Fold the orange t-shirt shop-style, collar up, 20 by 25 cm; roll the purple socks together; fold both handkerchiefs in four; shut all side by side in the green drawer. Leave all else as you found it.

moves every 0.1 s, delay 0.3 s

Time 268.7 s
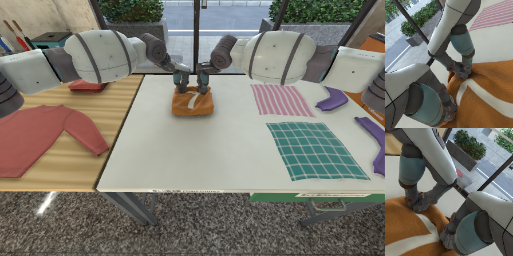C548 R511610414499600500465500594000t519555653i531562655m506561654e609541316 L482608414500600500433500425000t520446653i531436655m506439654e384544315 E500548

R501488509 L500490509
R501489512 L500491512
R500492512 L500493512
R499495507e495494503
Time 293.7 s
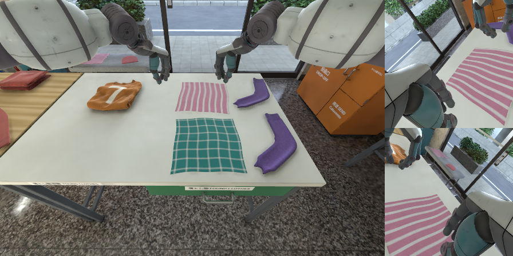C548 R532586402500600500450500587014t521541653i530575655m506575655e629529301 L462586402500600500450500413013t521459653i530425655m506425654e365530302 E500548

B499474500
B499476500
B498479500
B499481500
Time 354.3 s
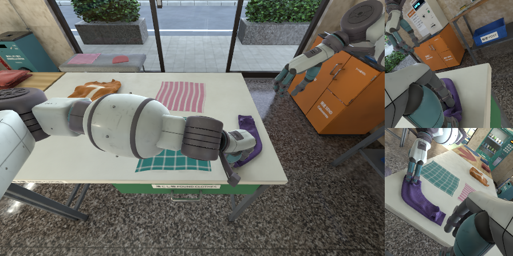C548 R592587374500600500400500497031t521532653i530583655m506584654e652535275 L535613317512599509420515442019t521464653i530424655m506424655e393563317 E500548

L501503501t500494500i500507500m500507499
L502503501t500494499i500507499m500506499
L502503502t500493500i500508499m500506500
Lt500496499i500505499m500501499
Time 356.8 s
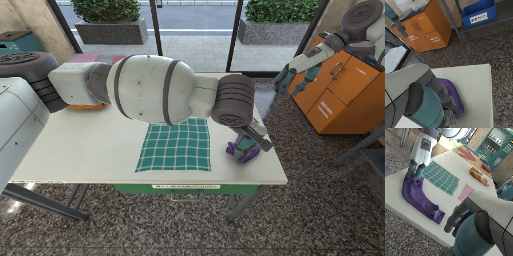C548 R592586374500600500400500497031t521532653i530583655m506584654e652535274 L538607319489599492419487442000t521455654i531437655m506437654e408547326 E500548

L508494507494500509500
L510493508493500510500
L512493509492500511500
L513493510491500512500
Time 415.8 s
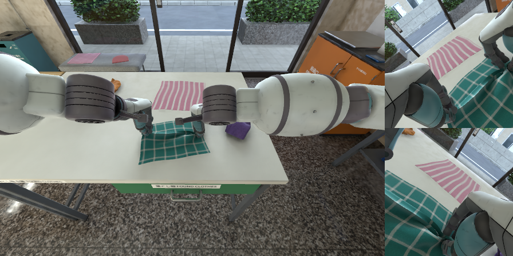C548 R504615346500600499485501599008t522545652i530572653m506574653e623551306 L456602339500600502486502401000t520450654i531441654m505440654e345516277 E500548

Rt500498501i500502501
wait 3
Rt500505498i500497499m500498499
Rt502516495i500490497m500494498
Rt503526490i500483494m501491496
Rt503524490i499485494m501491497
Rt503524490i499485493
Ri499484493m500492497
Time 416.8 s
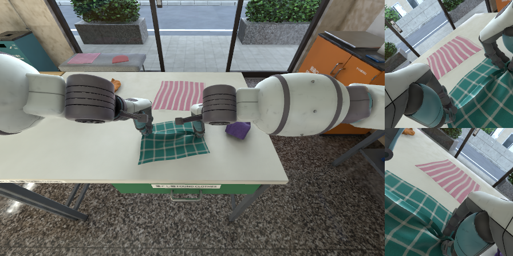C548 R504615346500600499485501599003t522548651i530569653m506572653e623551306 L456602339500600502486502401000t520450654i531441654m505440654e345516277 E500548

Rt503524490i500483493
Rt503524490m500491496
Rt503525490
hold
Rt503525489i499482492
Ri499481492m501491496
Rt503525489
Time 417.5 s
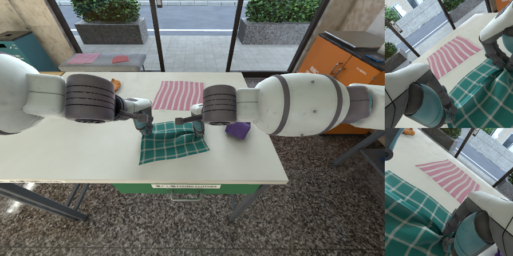C548 R504615346500600499485501599000t522550651i530570653m505570653e623551306 L456602339500600502486502401000t520450654i531441654m505440654e345517277 E500548

hold
R501499499 L500498501
R502494498m501490496 L500494502
R503486496 L500489502
R503479494e503487499 L500486500
R503476493501500500500t503526489i500480492e503484499 L500483499
R503475493 L500482498
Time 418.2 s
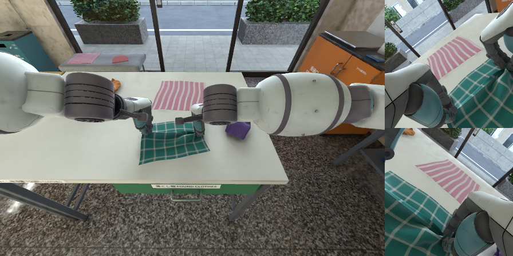C548 R504614345500600499485501599000t522550651i529570654m506569654e623551305 L456600340500600502486502401000t520450654i531441654m505440654e345516276 E500548

R503474493 L500482498
R503473493t503527488 L500482498e498502496
R502474493m500490495 L500481498e495505495
R501473493 L499482497e498498495
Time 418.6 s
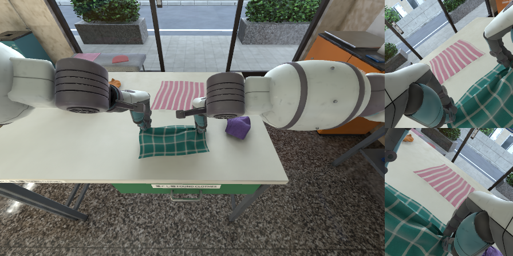C548 R505604343500600500485500599000t522550651i528569654m506569654e625545305 L456594340501600502486502401000t520450654i531441654m505440654e345513275 E500548

R501475493 L499483497e498495495
R502477495 L500484498e499494496
R502481496 L501487499e500494498
R502485497 L500489499
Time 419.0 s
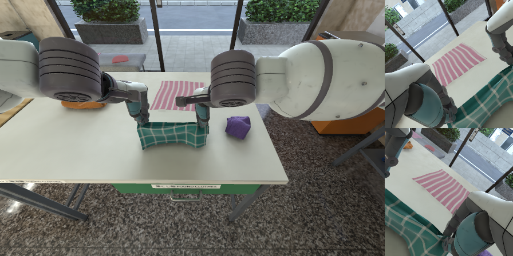C548 R506592340500600500485500599000t522550651i528569654m505569654e626539304 L456586338501600502486502401000t520450654i531441654m505440654e344513272 E500548

R501490497 L500493499
hold
R500499500
hold
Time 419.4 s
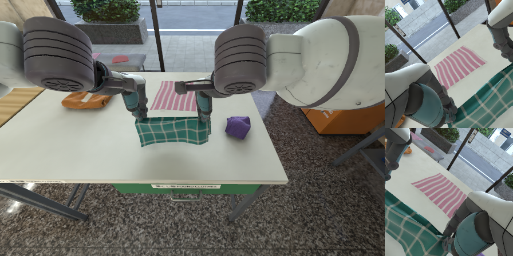C548 R507584338500600500485500599000t522550651i528569654m505569654e627535304 L456580338501600502486502401000t520450654i531441654m505441654e343511271 E500548

hold
hold
hold
hold
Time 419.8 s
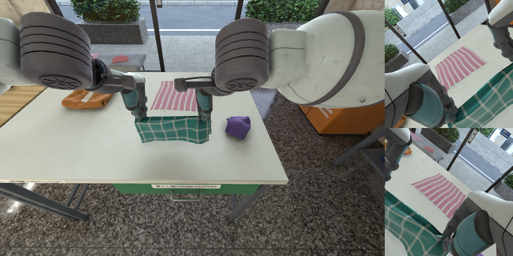C548 R507583338500600500485500599000t522550651i528569654m505569654e627534304 L456579338501600502486502401000t520450654i531441654m505441654e343511271 E500548

hold
hold
hold
hold
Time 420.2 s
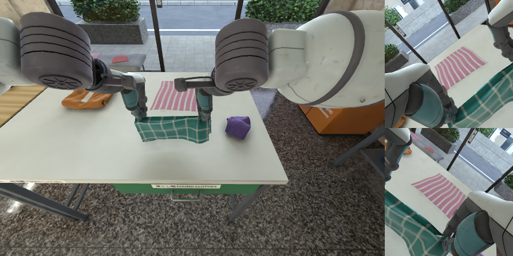C548 R507583338500600500485500599000t522550651i528569654m505569654e627534304 L456579338501600502486502401000t520450654i531441654m505441654e343511271 E500548

hold
hold
hold
hold
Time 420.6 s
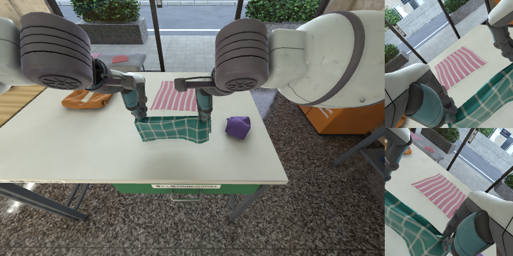C548 R507583338500600500485500599000t522550651i528569654m505569654e627534304 L456579338501600502486502401000t520450654i531441654m505441654e343511271 E500548

R500504501 L499504501
R501508501 L499509502499500500500
R501512502 L499514504
R501514503e502505499 L499516505499500501500
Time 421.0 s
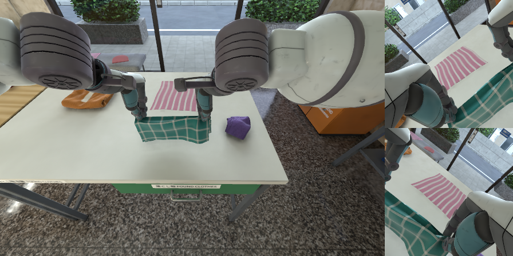C548 R507583338500600500485500599000t522550651i528569654m505569654e627534304 L456579338501600502486502401000t520450654i531441654m505441654e343511271 E500548

R501516504e502506499 L499516508498500501500
R501516505e502508499 L500515511496500501500
R501515509498500500500e500508500 L500513514495500501500
R501514512496500499500e498505502 L500512516495500501500
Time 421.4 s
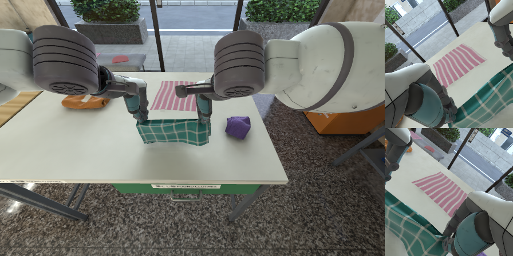C548 R507587338500600499485501599000t522550651i528569654m505569654e627537304 L455584339500600501486501401000t520450654i531441654m505441654e344513273 E500548

R500513514495500499500 L500511517494500500500
R500511515494500499500 L499511517494500500500e510496512
R500510515494500499500 L499511517494500501500e510497513
R500510515494500499500 L500511517494500502500e511500515
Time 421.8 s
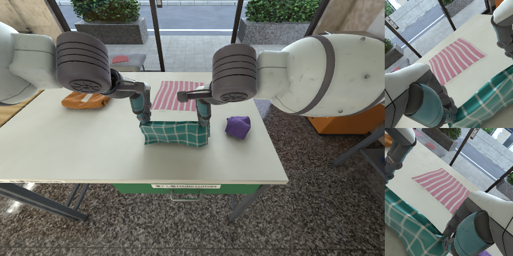C548 R507594341501600496485504599000t522550651i528569654m505569654e626539304 L455590344499600494486494401000t520450654i531441654m505441654e347514278 E500548

R501511515493500499500 L500512517493500501500e512499515
R501511516493500499500 L500512518493500501500
R500511516493500499500 L500511518493500501500
R500511515493500499500 L500512517493500501500
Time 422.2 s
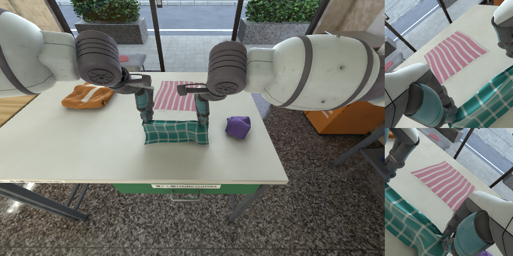C548 R507598347502599488485513598000t522550651i528569654m505568654e624541306 L455595351498599485486484402000t520450654i531441654m505441654e351513283 E500548

R500511515493500499500 L500512517493500501500
R501511516492500499500 L499512517493500501500
R501510516492500499500 L500512517493500501500
R500510516492500498500 L500512517492500502500
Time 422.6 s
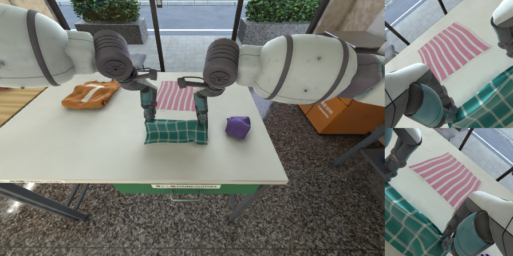C548 R507603353503597477485523596000t522550652i528569654m505568654e621543308 L456600358497596474486474405000t520450654i531441654m505441654e356513290 E500548

R500510516492500498500e486500509 L500512517492500502500e517502516
R500510517491500499500 L499512517493500501500e517503516
R501509516492500499500 L499510517494500501500
R500507514493500498500 L500509515494500501500
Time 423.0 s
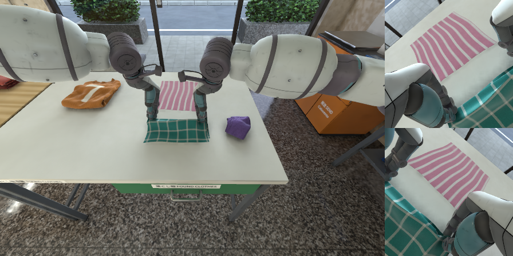C548 R507607359505594465486535593000t522550652i528569654m505568654e616545311 L456605364495593463487463408000t520450654i531441654m505441654e362516297 E500548

R501505512494500499500 L500507512495500501500
R501504509496500499500 L499506508497500501500
R501502505498500499500 L499503505
L499500502500500500500
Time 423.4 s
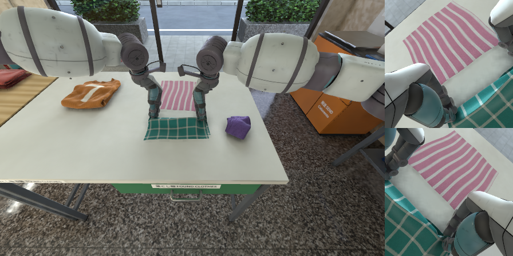C548 R507611365507589454486546588000t522550652i528569654m505568654e610545315 L456609370494588454487453413000t520450654i531441654m505440655e369517303 E500548

hold
hold
hold
Rt503524490i501482493m501492496 Lt505469486i498518491m502508494
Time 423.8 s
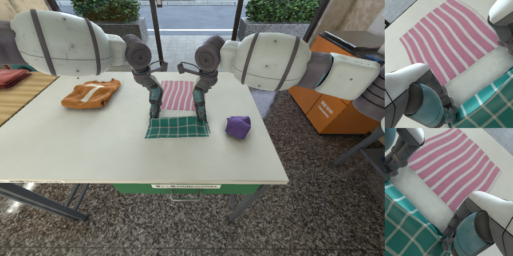C548 R507612367508587450487550586000t522550652i528569654m505568654e608546316 L456611372493587451488450414000t520450654i531441654m505440655e371518305 E500548

R501499501t502510496i501494497m501500499 L499499501t503486494i499504498m501497498
R501499502t500491500i501508500m501510500 L499499502t501508499i500487500m501488498
R501499502t499483502i500514501m500514501 L500498503t501517500i500482501m501482500
R500498503501500500500t499481502i500515501m500514501 L500498503501500500500t501519501i500480500m501483500
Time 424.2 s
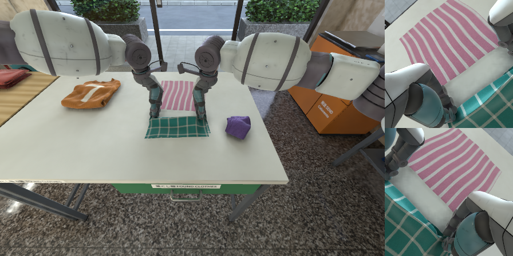C548 R507612368508587451487550586000t522549652i529569654m505569654e608546316 L456611372493587451488450414000t520449653i530439654m505440654e371518305 E500548

R500497503502500501500t499488502i500509501m500507501 L501497503502500500500t501512500i500487500m500488501
R500496504503500501500t500496500i500502500m500502500 L500496504503500500500t500503500i500496500m500495501
R500495505504500500500 L500494506504500499500m500499501
R500492506506500501500t500501500 L500492506506500499500
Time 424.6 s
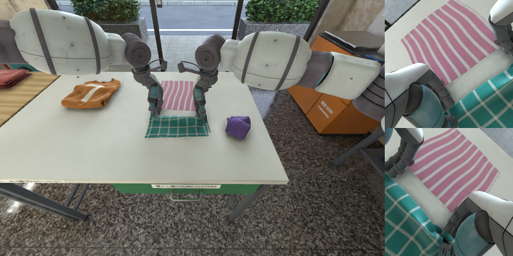C548 R507611369507587452487549586029t521534653i530583655m506583655e608546316 L455610374493587452488451414024t521465653i530420655m506421654e371518305 E500548

R500488506507500501500 L500489505507500499500m500501500e495491494
R501483503509500501500 L500484503509500499500
R500481501510500502500 L500481501510500499500
R500488499507500501500 L499488499507500499500
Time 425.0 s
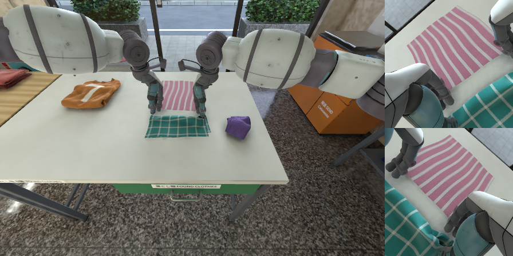C548 R507608371506590458486543589031t521532653i530583655m506584655e609545316 L456607376494590458487457410027t521465653i530419655m506418655e370517304 E500548

L500495500
hold
hold
hold
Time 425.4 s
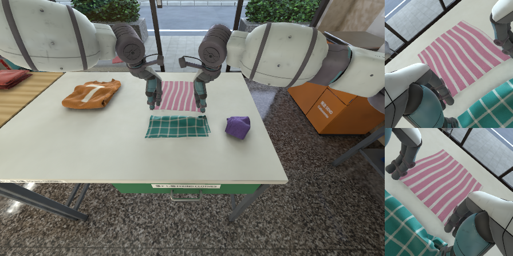C548 R507603373505595468486532594030t521533653i530583655m506584655e612542314 L455602378495595469487468406026t521465653i530419655m506419655e366514301 E500548

hold
R500499499
L499500500
hold
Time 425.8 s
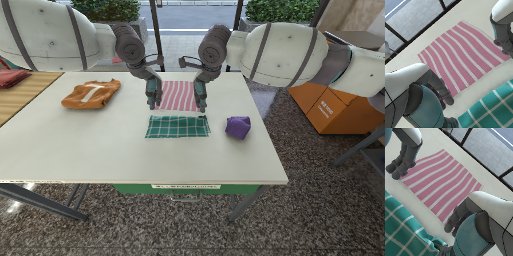C548 R507603372505595468486532594030t521533653i530583655m506584655e612542314 L456602377495595468487468406026t521465653i530419655m506419655e366514300 E500548

L500500500
hold
hold
R501496498502497501500e504495498 L499497497502502499500
R501492495504494501500 L498494493504505499500
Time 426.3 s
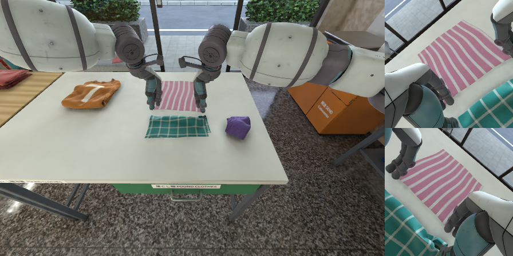C548 R507603372505595468486532594030t521533653i530583655m506584655e612542314 L455602377496595468487468406026t521465653i530419655m506419655e366514300 E500548

R502488493506492502500 L497490490506508498500
R503486491508491502500 L497488488507510498500
R504486491508490502500 L496488487508511498500e482498481
R504487491508489503500 L497488487508512497500e482499480
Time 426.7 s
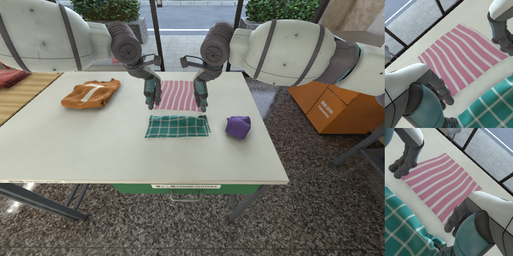C548 R507600371506596472480529594030t521533653i530583655m506584655e614540313 L455600375495596472482472406026t521465653i530419655m506419655e364514298 E500548

R504489493507488503500 L497489487507512497500
R503492493506488503500 L497492486506512497500
R502493494505487503500 L497493487505513497500
R502495494504487503500 L497495486504514497500
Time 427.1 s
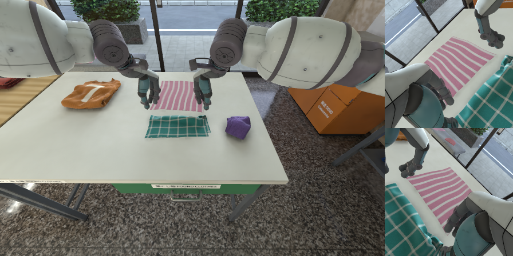C548 R509595368505599485464516592030t521533653i530583655m506584655e621539308 L454595371495599485465484408026t521465653i530419655m506419655e356514290 E500548

R502495495504487503500 L498496486504514497500
R502496495504487503500e512499489 L499496486503513497500e488504484
R502497495503488502500 L499497487503512497500e489504485
R502497496503489502500 L498497489503511498500e490503486
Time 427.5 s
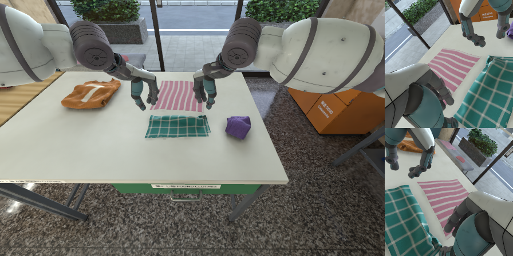C548 R510592366504600494447507584030t521533653i530583655m506584655e628540303 L453592365496600494447493416026t521465653i530419655m506419655e349517282 E500548

R501498497502491502500 L498498491502509498500
R501498498501494502500 L499497493501507498500
R501498499500497501500
hold
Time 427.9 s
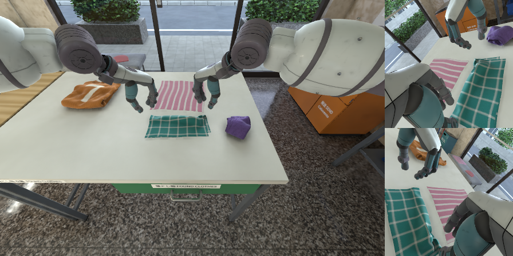C548 R510590364501600499433501574030t521533653i530583655m506584655e632540299 L452590360499600500433499426026t521465653i530419655m506419655e344518275 E500548

hold
hold
hold
hold
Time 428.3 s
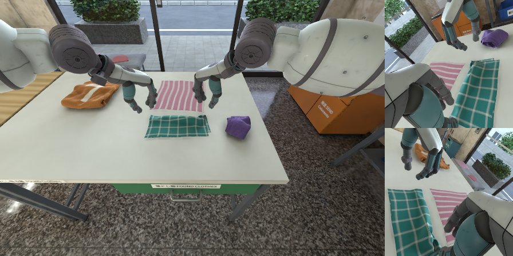C548 R511589363500600500430500571030t521533653i530583655m506584655e634541298 L452590359500600500430500429026t521465653i530419655m506419655e343519273 E500548

R500501501
L500501500
hold
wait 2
R500502498502502501500 L506502501500502500500t500497500i500505500m500504500
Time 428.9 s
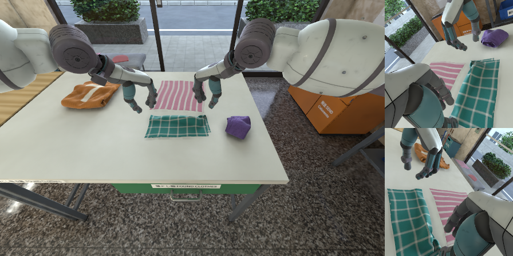C548 R511590364500600500430500571030t521533653i530583655m506584655e633541298 L452590359500600500430500429026t521465653i530419655m506419655e343519273 E500548

R501504497504505502500 L512504503500505500500t500496500i500506500m500505500
R503507496505508503500 L518506505500506500500t500496500m500505500
R503507495506509504500 L522507505500507500500t500496500
R503508494506510504500 L524508506500508500500t500495499i500505499m500502499
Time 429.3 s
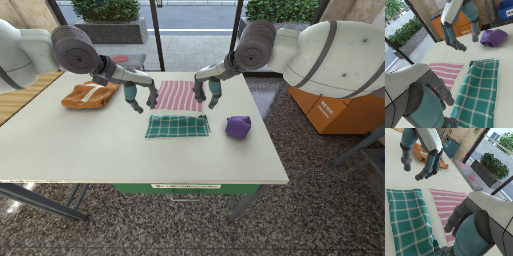C548 R511590363499600502431498573030t521533653i530583655m506584655e634541297 L454590359500600500428500431023t521464653i530421655m506421655e343519274 E500548

R503509494506511504500 L524509506500509500500t500501500i500501500m500501500e516500522
R502509494507511505500 L525509506500509500500t500499500i500501500e517499522
R502509494507511505500 L525509506500508500500i500498500e517499521
R503511494507511504500 L524511506500508500500t500499500
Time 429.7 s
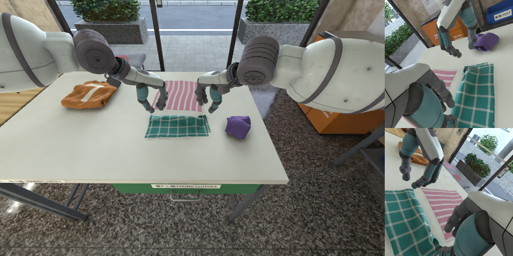C548 R512593362495599510443488581030t521533653i530583655m506584655e637545294 L463594361500600500421500439013t521459653i530427655m506425654e348520282 E500548

R502511494507511504500 L523511507501508499500
R501515494507510504500 L521515506500507499500
R501518494505508503500e499517496 L518519504500505500500
R500520495503505501500e499513498 L514520504500504500500
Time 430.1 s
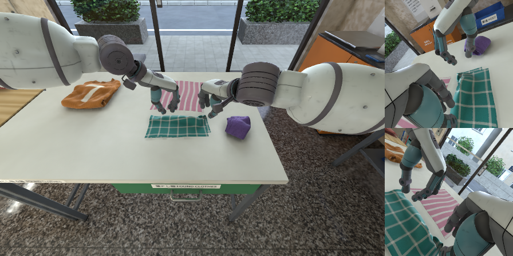C548 R512597360490597522458476588030t521533653i530583655m506584655e639552290 L473598364500600500414500450013t521459653i530425654m506425655e356520291 E500548

R499519496 L510519503
R498516498 L507516502500502500500
R499512498 L506512502
R499506499 L503506501501501500500
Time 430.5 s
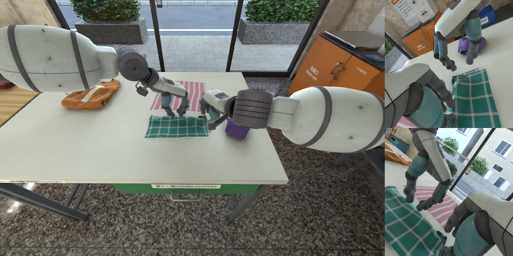C548 R513605358489595529468469590030t521533653i530583655m506584655e639560288 L480606366500600500410500456013t521459653i530425654m506425655e362525298 E500548

hold
hold
hold
hold
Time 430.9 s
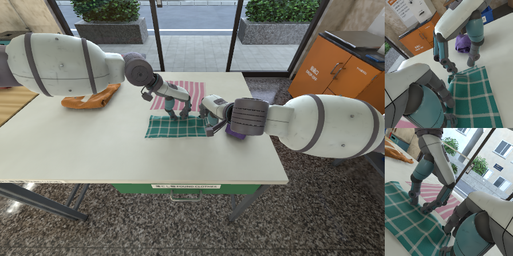C548 R512609357490595529468469590030t521533653i530583655m506584655e639563288 L482610367500600500409500458013t521459653i530425654m506425655e365527301 E500548

R501504500 L500504500e500499500
R501507500 L500507500e501500501
R501508500 L500508500e501501501
R500507500 L500507500
R500504501
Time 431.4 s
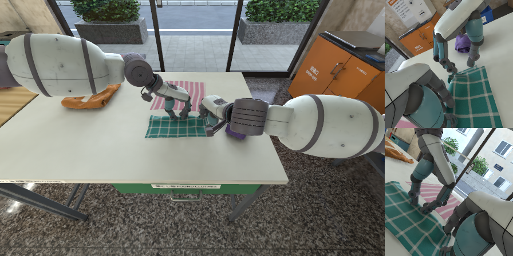C548 R512610357490595529468469590030t521533653i530583655m506584655e639563288 L482611367500600500409500458013t521459653i530425654m506425655e365527301 E500548

R500503500 L500502500
hold
R500503501
L500502500i500499501
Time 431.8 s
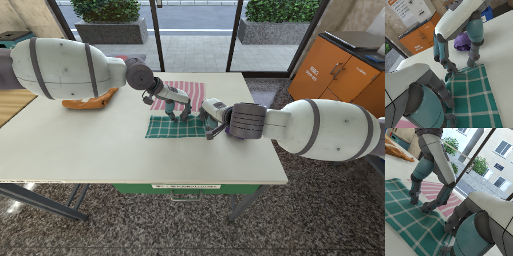C548 R512613357490595529468469589030t521533653i530583655m506584655e639565287 L482613367500600500409500458013t521459653i530426654m506425655e365528302 E500548

Rt500498500
Li500498501
R500502499
R500502497t501498501
R500502495t501497501
R500502494 Li500497500
R500502494
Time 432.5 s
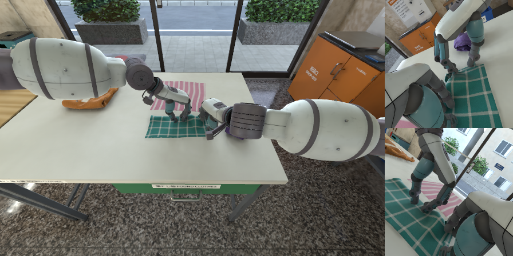C548 R512613357490595529468469590029t521534653i530583655m506584655e639565287 L482613367500600501409500458013t521459653i530426655m506425655e365528302 E500548

R500502494t500495501
R500502494 Li500497501
R500502494t500494501
R500502494 Lt500501501
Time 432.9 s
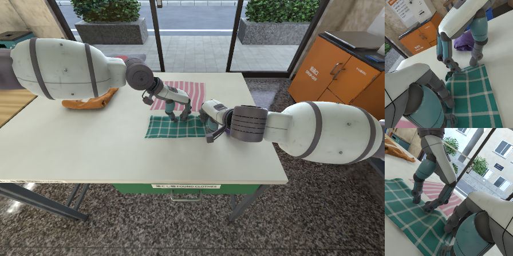C548 R512613355490595529468469590028t521535653i530583655m506584655e639565287 L482613367500600501409500458013t521459653i530425654m506425655e365528302 E500548

R500502494t500493501
hold
hold
Rt500493501
